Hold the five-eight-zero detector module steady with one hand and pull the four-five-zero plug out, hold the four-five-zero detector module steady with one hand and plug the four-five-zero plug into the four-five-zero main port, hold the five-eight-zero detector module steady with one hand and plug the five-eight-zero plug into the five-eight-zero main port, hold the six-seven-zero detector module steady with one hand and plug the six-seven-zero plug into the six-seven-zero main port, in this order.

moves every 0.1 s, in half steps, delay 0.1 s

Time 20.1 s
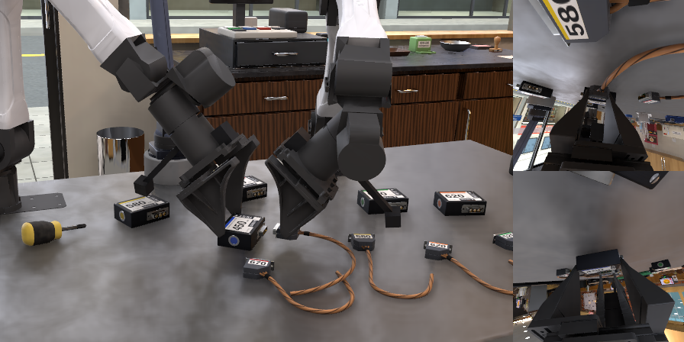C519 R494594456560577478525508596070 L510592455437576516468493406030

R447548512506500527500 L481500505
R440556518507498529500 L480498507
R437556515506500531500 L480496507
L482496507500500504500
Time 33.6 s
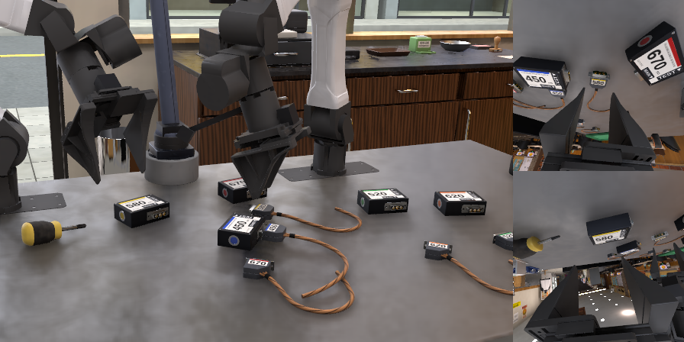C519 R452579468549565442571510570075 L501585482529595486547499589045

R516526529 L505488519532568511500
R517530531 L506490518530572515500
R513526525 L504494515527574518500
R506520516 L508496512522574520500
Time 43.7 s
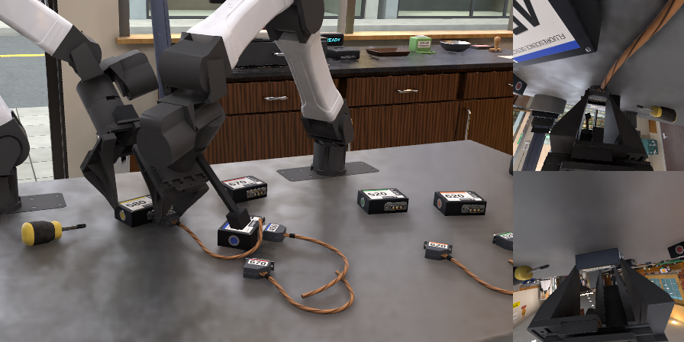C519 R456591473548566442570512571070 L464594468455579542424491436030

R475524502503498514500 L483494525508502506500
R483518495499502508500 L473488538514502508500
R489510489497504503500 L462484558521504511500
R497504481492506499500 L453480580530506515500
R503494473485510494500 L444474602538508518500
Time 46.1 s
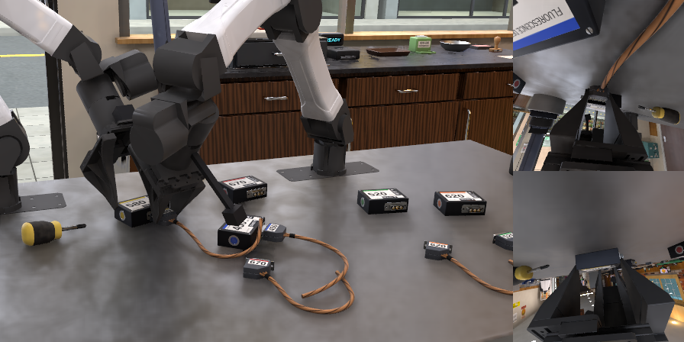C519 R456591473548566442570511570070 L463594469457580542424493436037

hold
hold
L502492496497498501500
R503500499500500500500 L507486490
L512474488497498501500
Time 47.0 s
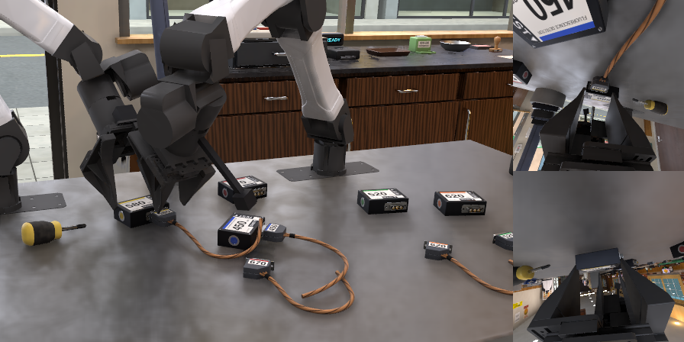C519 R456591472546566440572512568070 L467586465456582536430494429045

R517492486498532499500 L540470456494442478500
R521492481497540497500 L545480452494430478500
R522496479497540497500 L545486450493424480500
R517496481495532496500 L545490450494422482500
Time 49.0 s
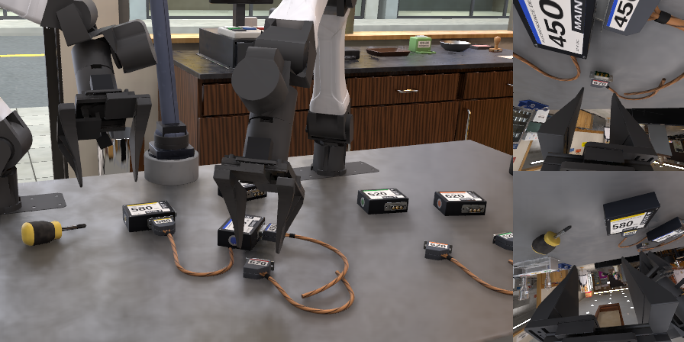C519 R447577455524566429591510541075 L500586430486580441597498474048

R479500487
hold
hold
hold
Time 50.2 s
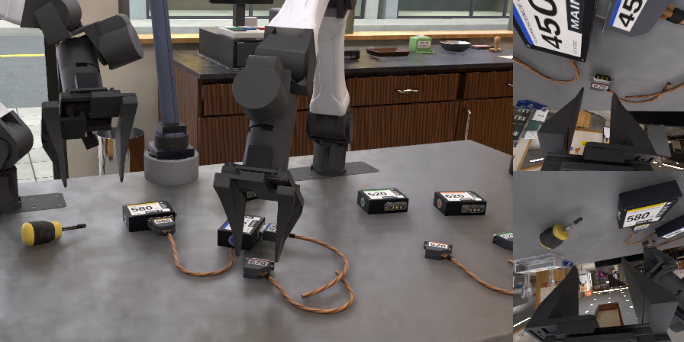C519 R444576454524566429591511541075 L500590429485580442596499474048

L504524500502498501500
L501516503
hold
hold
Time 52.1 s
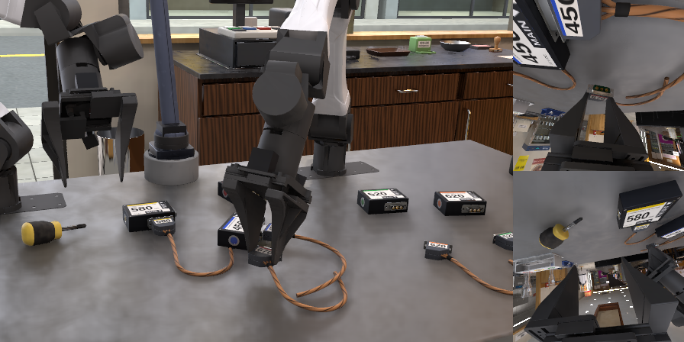C519 R444576454524566429591511541075 L503590430469580449583496444030

L507524505499530497500
L504528502501518498500
L502524501500508500500
L502518501
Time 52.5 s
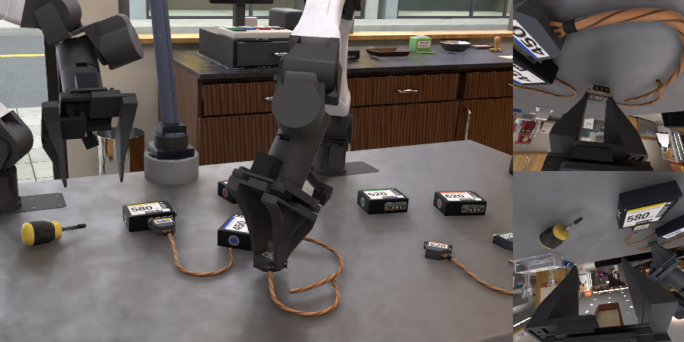C519 R444576454524566429591511541075 L504593431462580454571494430030

hold
L501510498
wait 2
L501510498500502500514
hold
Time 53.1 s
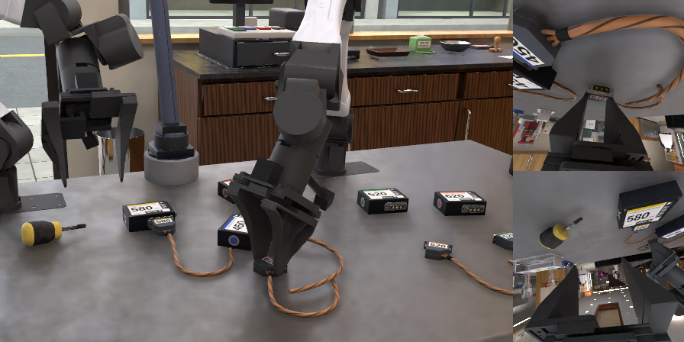C519 R444576454524566429591511541075 L504594431461580455571495430032

hold
L507510494497498497500
R503500499503496503500 L507502494
R511500500506490511500 L509484493497498497500
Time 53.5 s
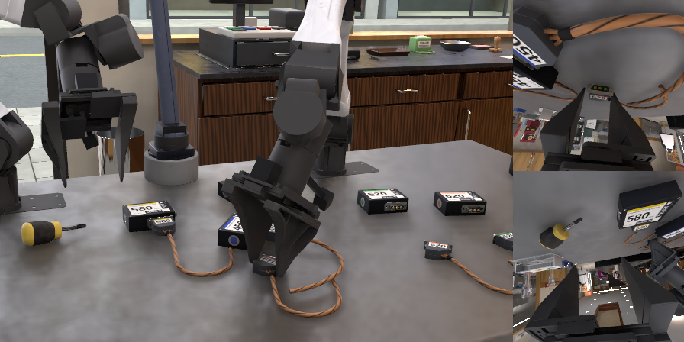C519 R444577453524567430590512542075 L503593431460580455571495429044

R523502501510480524500 L512466498498498499500
R539502501516468535500 L508448508500496500500
R551506498523456542500 L510444528507488503511
R561508494529446545500 L512452553519478506500
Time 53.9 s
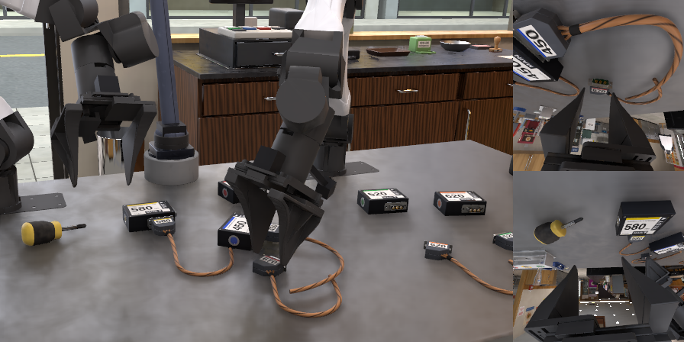C519 R449577454520578441577525559075 L505587433462581456573497432049

R568512488531436544500 L514468584531466509522
R574514484534432538500 L519484613543454512500
R581516478533430529500 L527498635550444510504
R588518472534426521500 L533506647554436506500
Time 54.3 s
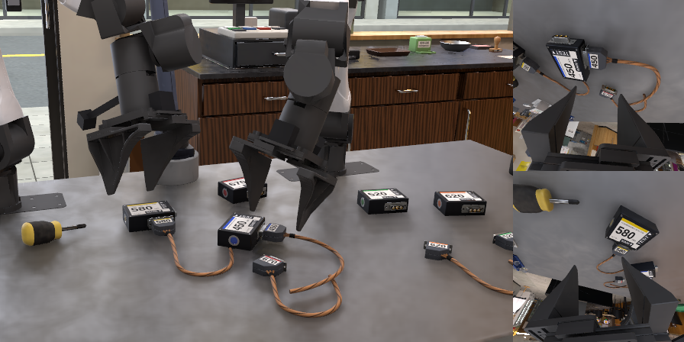C519 R461580452515593468537525589075 L508583453466588468588518456075

R591518469536424513500 L526506653551434502500
R593518466536424507500 L516508652547434496500
R594518462536424498500 L499508645543434492500
R594520458533424488500 L479510632537436490500
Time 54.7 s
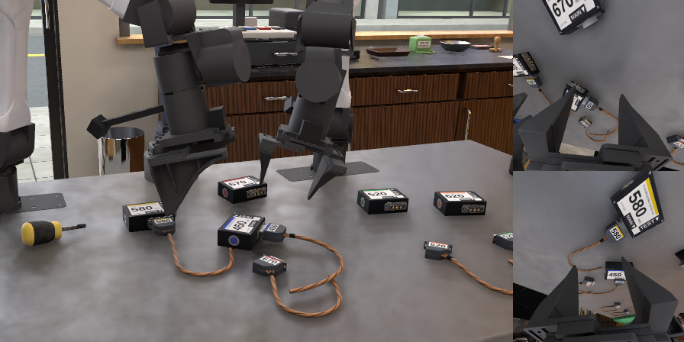C519 R479583446518598499488503599075 L511585481477596486597524504075

R594520453533424479486 L455508616533440488500
R595522451530426469500 L439508598528448486500
R591520450526434463477 L431506575521456487500
R582520450521442461500 L432506558514466488500
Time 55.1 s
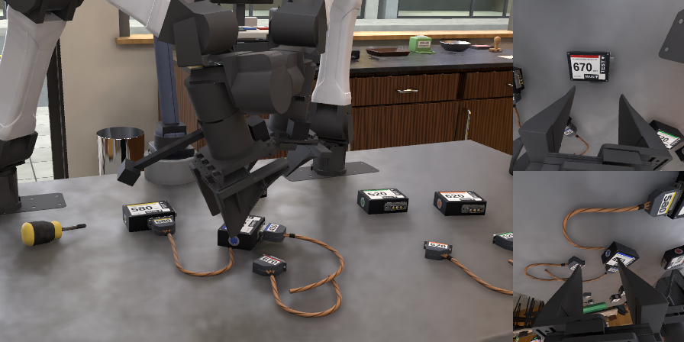C519 R496586437528591530442492581050 L499586500487599499590512541075

R568516457516454463500 L445504542508474491500
R548514468511466470500 L463506530508484492500
R529510482506480481500 L480504517504492495500
R515506491
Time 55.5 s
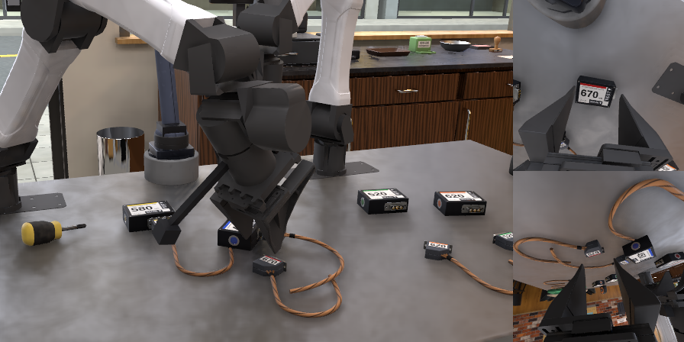C519 R506588431536582544423499564050 L491587506492600502585506553075

R507502494502498496500
hold
hold
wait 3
R506512507503492499500 L494506504506500492500
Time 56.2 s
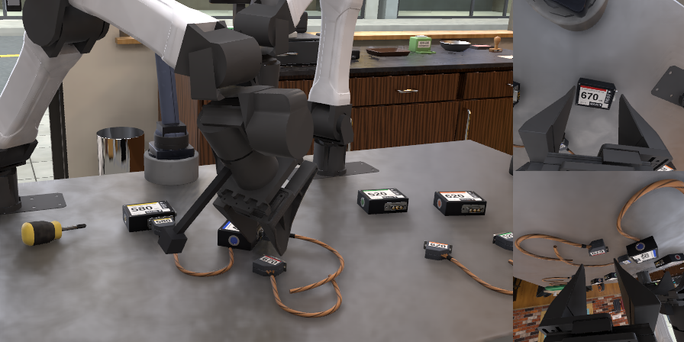C519 R507588431537581545423500564050 L491587506492600502585506553075

R509524515502484501500 L488516508511500485500
R508534512502484501500 L491522507511500485500
R506538511502486501500 L496524505
R505534509 L501514503501498498500
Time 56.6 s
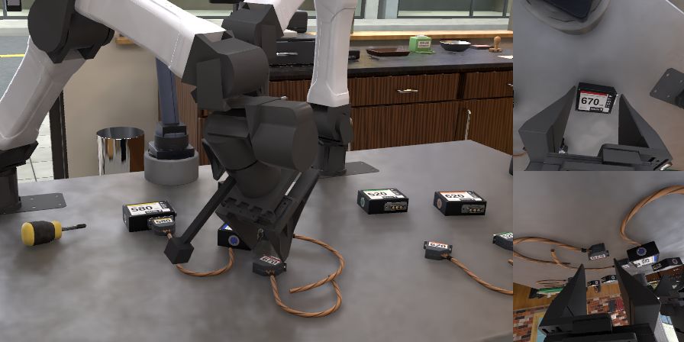C519 R508592432533581548418499557050 L489590508499600508585497553075

R505528504 L504506502498498504500
R503520503501498498500 L504506500494500508500
L503508499493500512500
R499512506 L501508498493500512500
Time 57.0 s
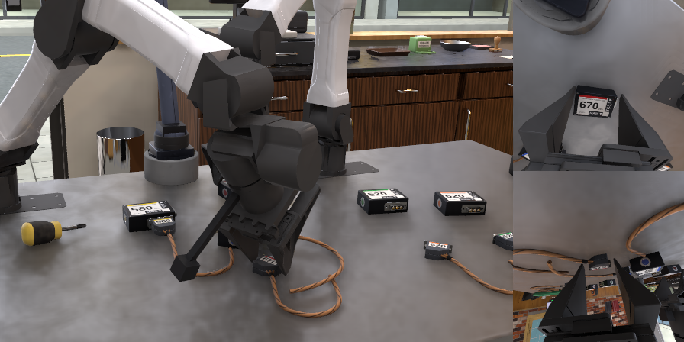C519 R509596432533581549417500555050 L490592508496600506585500553075

L500506500493500510500
hold
R500508504
L500500500
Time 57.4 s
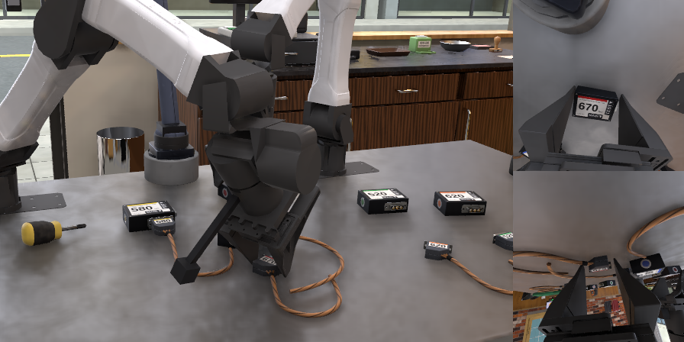C519 R509597433533581549417500555050 L490593508491600502584506553075

R500508504502498501460 L500500500499502502460
R500508504502498501460 L500500500499502502460
R498508504502500501466 L500500500499500502460
hold
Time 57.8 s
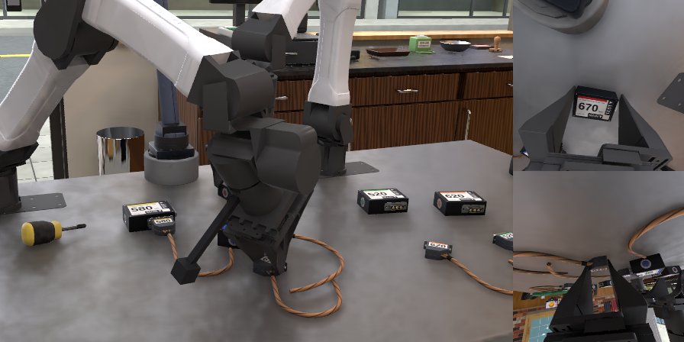C519 R509596433533581549417500555030 L490593508491600502585507553075

hold
L502500501502500501490
L502500501501500503490
L499500502499500502490
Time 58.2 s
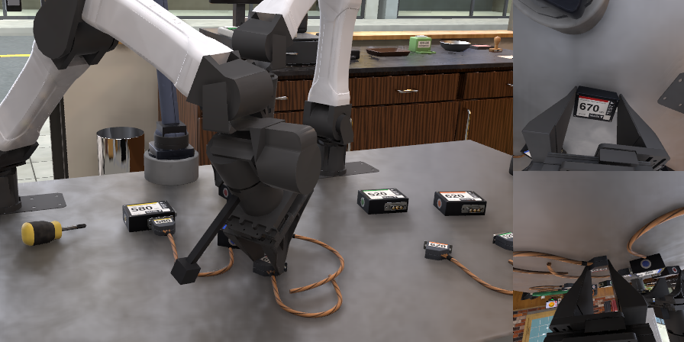C519 R509596433533581549417500555030 L490593507490600502585507553070

L499500502500500500500
hold
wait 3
R502490501500500500500 L504500500501508498500
R503472499500502500500 L510498498499518497500
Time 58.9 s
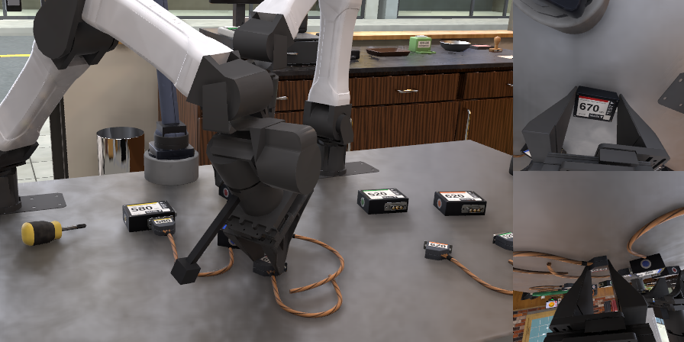C519 R509596433533581549417500555030 L490593508490600502585507552070

R503452497498504499500 L515498496499532497500
R506438501499506497500 L520496493499544497500
R505424498497508497500 L525498491497554497500
R504418502497508497500 L528498490497560497500
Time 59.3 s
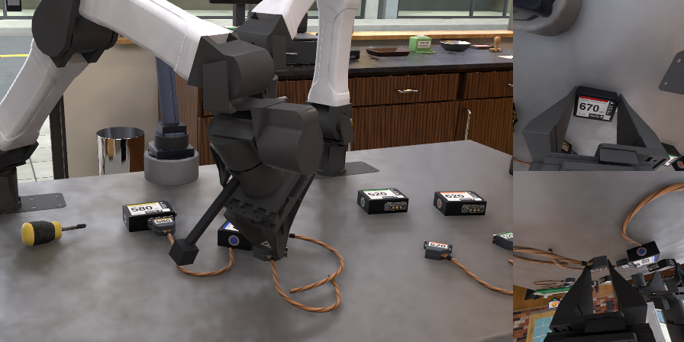C519 R509588433534581548419499558030 L494593507494600503596505527070

R500422500497508497500 L525500491497558497500
R500436504499506497500 L522502490499550497500
R501456503499504497500 L515502491498534499500
R502472501 L508502492498522499507
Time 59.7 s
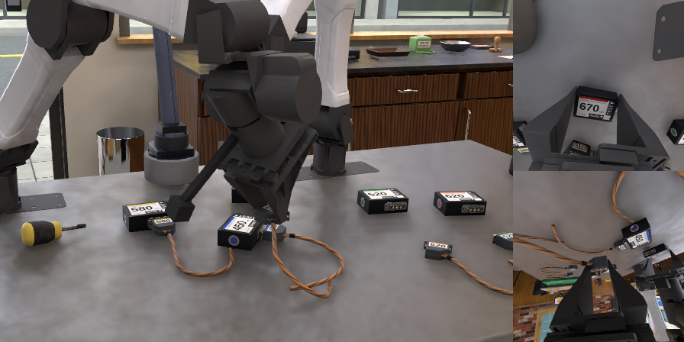C519 R509577433536581546421500562030 L498593505496600503600504495070

R502480501497502497500 L504502495
L504502495498504499510
L502502501496502498500
L500500504494502499500
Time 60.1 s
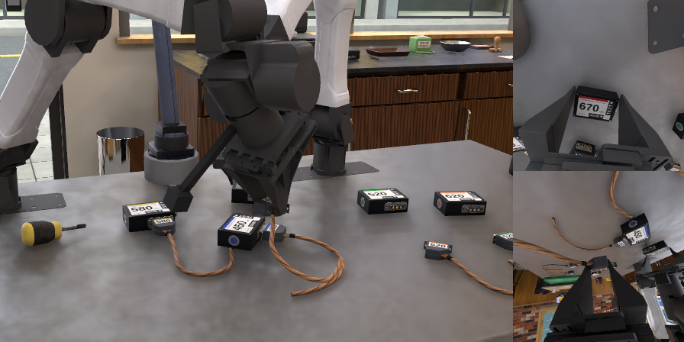C519 R508576433537581546422501562030 L498594505496600502599504490075

R504492502 L502496505487500501500
R504490506499498497500 L500494504478500501500
R504482515499492497500 L498494504469500502500
R503474529499488497500 L498494504462500503500
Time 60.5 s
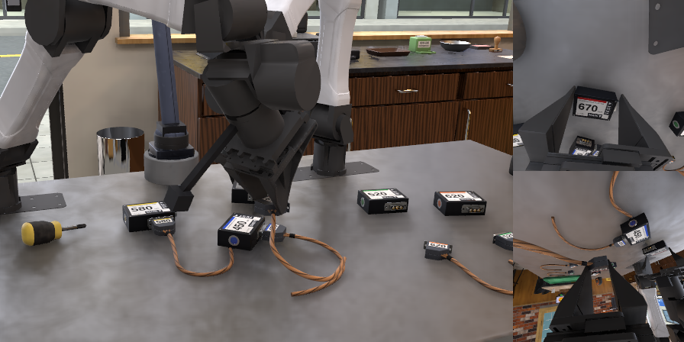C519 R509575434536581546421501561030 L498593506496599490599503489075

R499474558501476498500 L499494502459498504500
R494484586500466500500 L499494502458498506500
R493502612500454500500 L498494499459498504500
R491520629501448498500 L498496499459498504500
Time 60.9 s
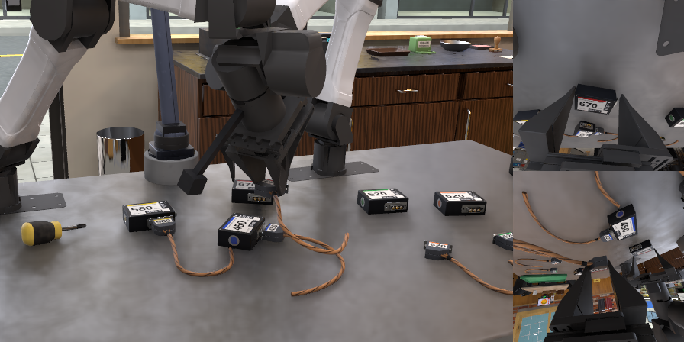C519 R508573448526581553410501544030 L498591506493593463599503490075

R490536631501446498500 L498496499459498504500
R485552626502448501500 L499496502459498504500
R487564607502456501500 L497496501461498505500
R488570590502462501500 L498498499461498505500
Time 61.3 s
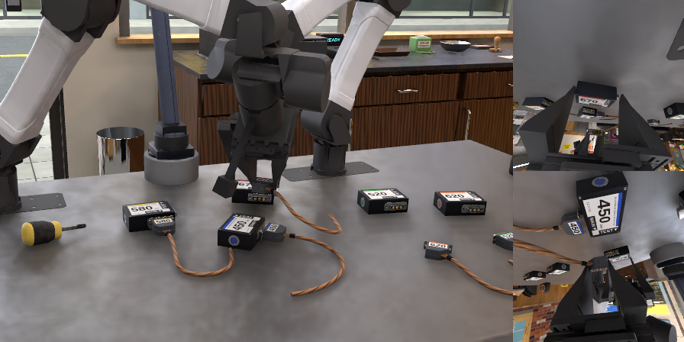C519 R506583471507580559401500511030 L497591507492580441600503491075

R490564563502474501500 L499498497467500506500
R493552543502484501500 L498500495472500505500
R494534524501492503500 L499500491481500503500
R496518509501496503500 L500502489
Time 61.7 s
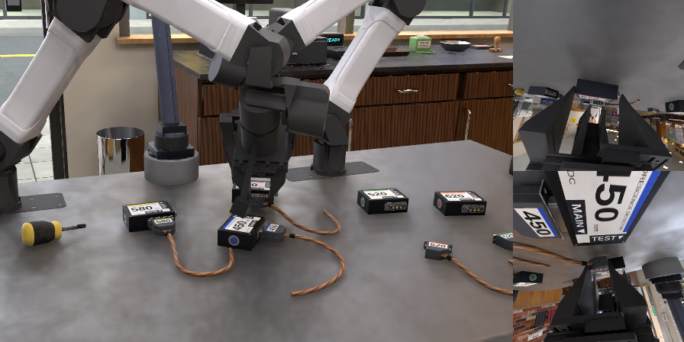C519 R505592480499580560400500499030 L498591506491568427600503491075

L500500489
R500506504 L501502494497500501500
L502502496
L503502497498500499500
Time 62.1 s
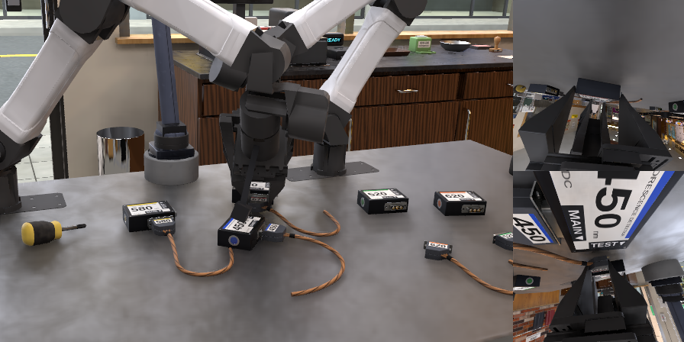C519 R505593480499580560400500498030 L498591505491567426600504491075

L501500498
R499504502 L501500498500500500460
L501500498500500500460
L500500500500500500460
L503500499500500500490
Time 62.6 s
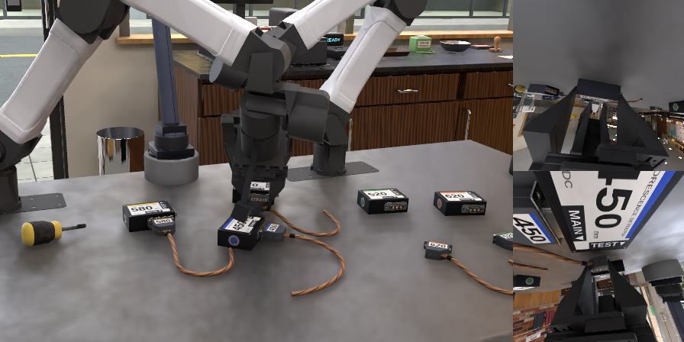C519 R505593480499580560400500498030 L498591504490567426599504490070

L503500499500498500490
L500500500500500500490
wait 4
R501500509 L508512506504500495500
R499498517501500498500 L516520513508502491500
R500498522 L521526518511502489500
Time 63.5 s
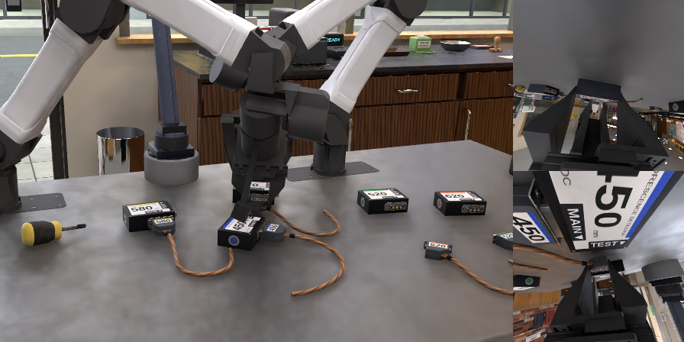C519 R505593482499580560400500498030 L497591505490567427599504490070

R499498523 L526530520513502486500
R501496522
R503494519 L529528519513502486500
R505496513503500499500
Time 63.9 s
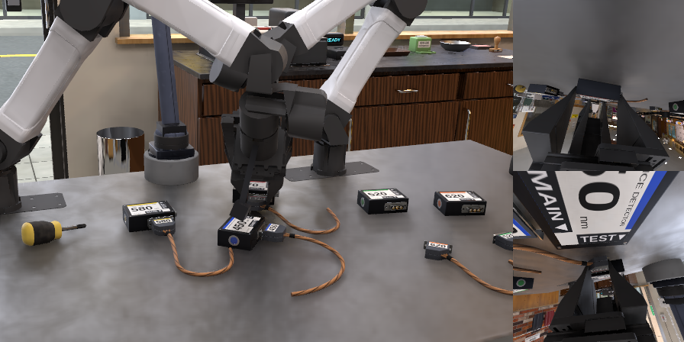C519 R504594485499580560400500498030 L497591505490567427599504490070

R508498508
R512498507
R515500506
R508500508
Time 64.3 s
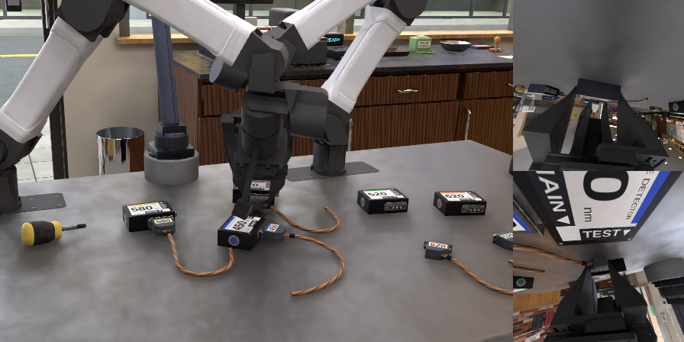C519 R506594485499580560400500498030 L497591505490567427599504490070

R499498508
R492500509
R489500511
R494502508
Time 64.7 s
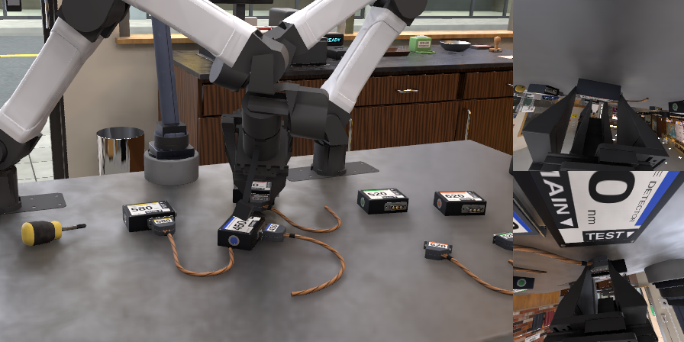C519 R505594485500580559400501498030 L497591505490567427599504490070

R499504508
R502504510
R507502509
R502498512506500501500
R496494516
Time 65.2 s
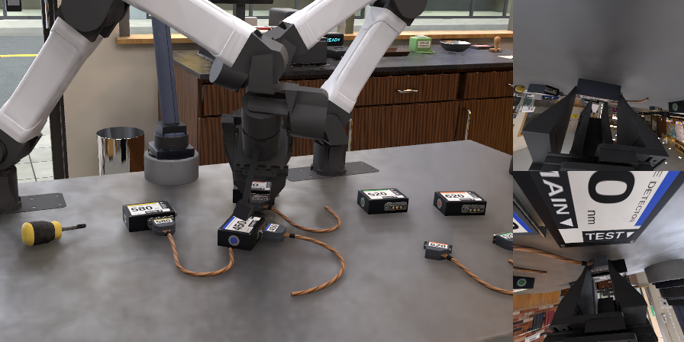C519 R505594485499580560400500499030 L497591505490567427599504490070

R495492517506498501500
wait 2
R498488536513498499500 L526524511507500488500
R499482558522496499500 L523518503502498490500
R496476585532494501500 L518510493497496492500
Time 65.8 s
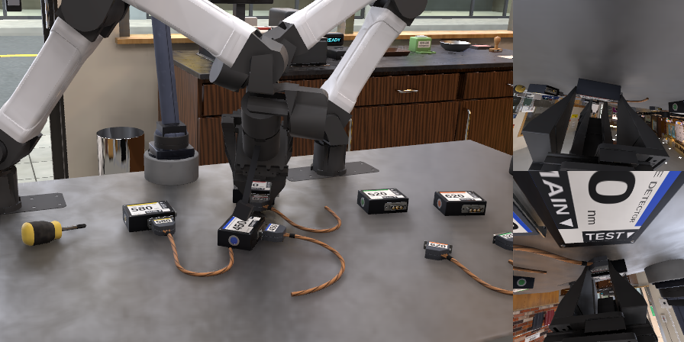C519 R505594486499580560400500498030 L497591505490567426599504491070

R493470614541492500500 L512500481489494495500
R491460644552490500500 L509492469483490499500
R489454669562488502500 L505482458477488503500
R485446689570484504500 L501476451472484505500
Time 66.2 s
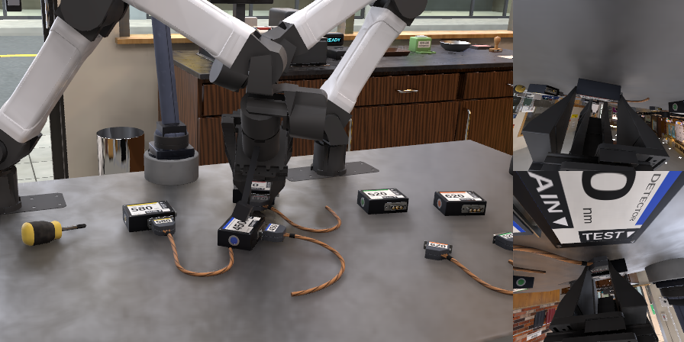C519 R505594487499578562400500499030 L498591504492567426600503492070

R483440704575484502500 L499470447466484507500
L497470446
R485444687568486503500 L495474450471486507500
R491460644551488502500 L499488467481490505500
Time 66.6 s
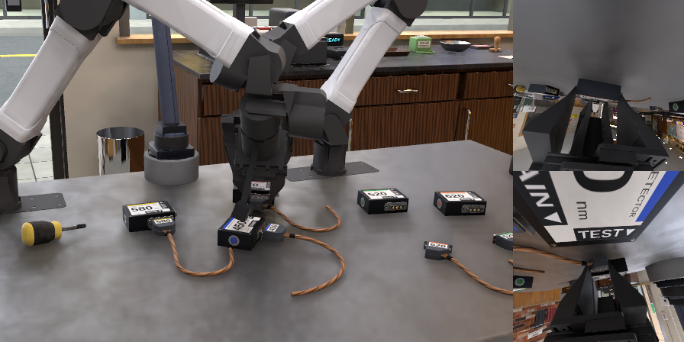C519 R504594488499578562400500498030 L499591504492566426600503492070

R497476594532492501500 L504504486492496499500
R501490539512496498500 L510520507505502493500
R500500489494500499500 L520530524515504489500
R498504473489502500500 L524534530519506486500
R496504468488502502500 L526530526517504486500
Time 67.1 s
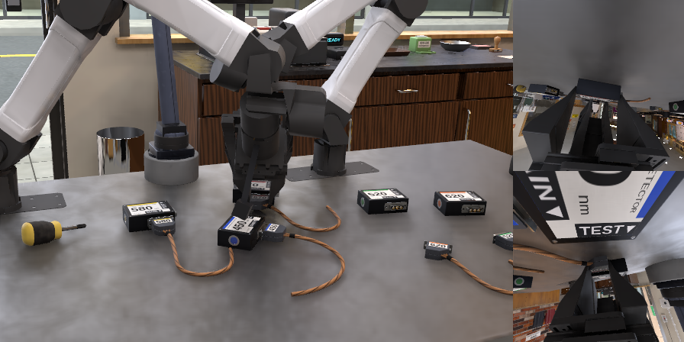C519 R505594486501581559400502499030 L497591505489567427599504490070

R497500486496500500500 L518516510508500491500
R498496506502498501500 L508500497499498497500
R497496507502498501500 L504498495498498499500
hold
hold
R498496504502498501515
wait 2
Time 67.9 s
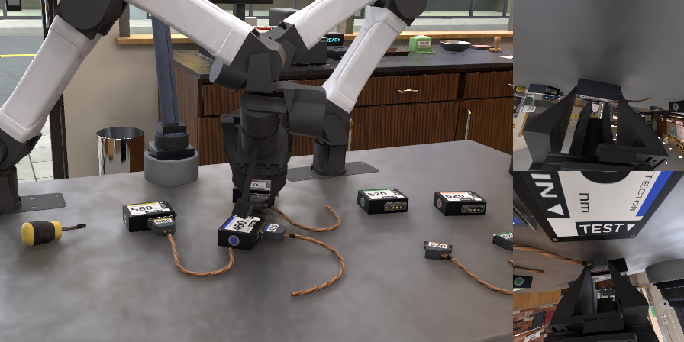C519 R505594486500580560400501498045 L498591505490567426599504490070

hold
R499498502
R501490494501500498500
R501480487499500497500
R500464480
R494448473 L501498498500498500500
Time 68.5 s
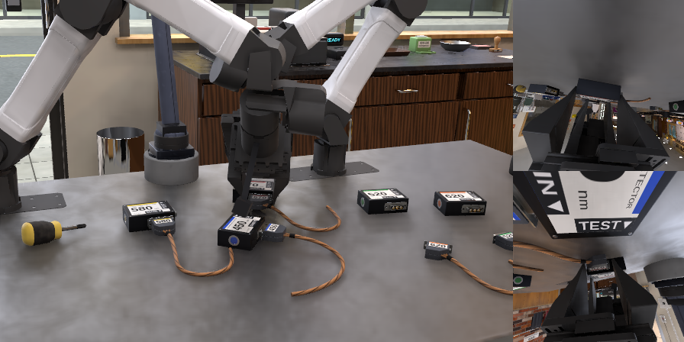C519 R505592485500580559400501498045 L498591505490567426599504490070

R480432465 L502498496500492500500
R461422459 L501496492501486498500
R446424459 L499496487501476498500
R441434464500500500500 L498498484500470500500
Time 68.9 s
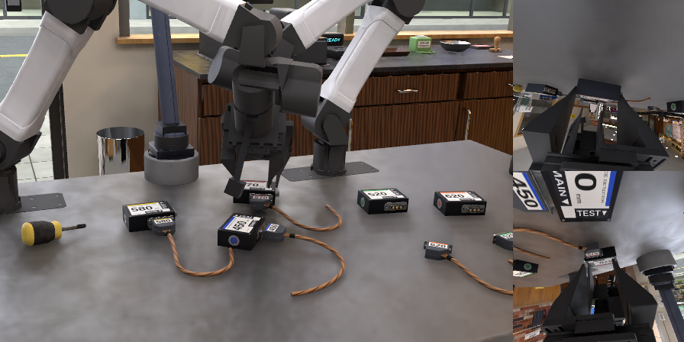C519 R500581479500580559400501499045 L498591504495568427600504496070

R455458474500500500500 L497500481498466499500
R473476482499500497500 L499502482498468499500
L500502485499476497500
L503502488499486497500
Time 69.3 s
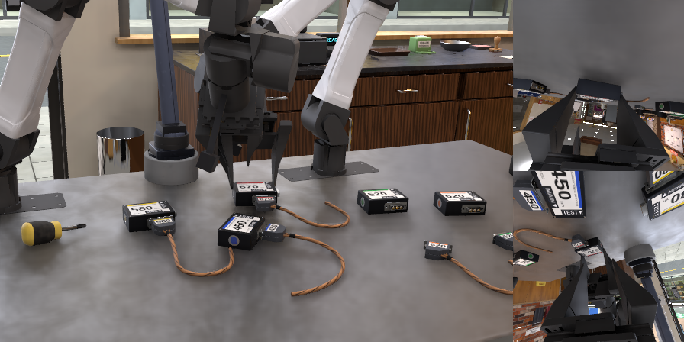C519 R493574474502581559400503499045 L496591502509569428599504516070

L506502492497492497500
L506500496497496497510
L505498498498498499500
L502494496
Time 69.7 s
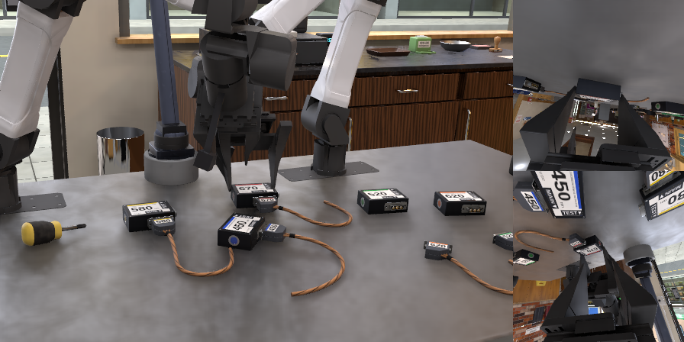C519 R493573474502581559400503499045 L496592501512568428598504520075

L501488498
L501480498
L503466499
L506452501500500500500
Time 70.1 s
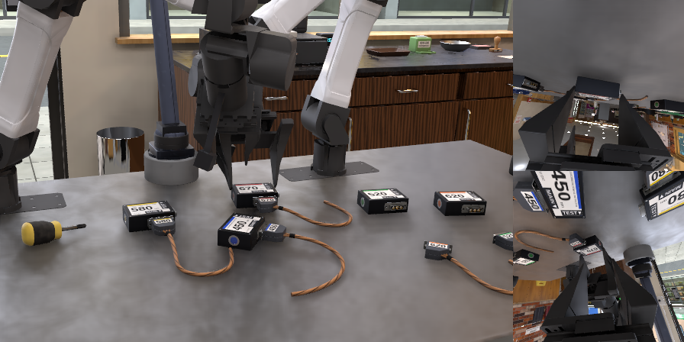C519 R493573474502581559400503499045 L497590501512568428598504520075

L520432498
L536416496
L558406492
L569410492500500500500
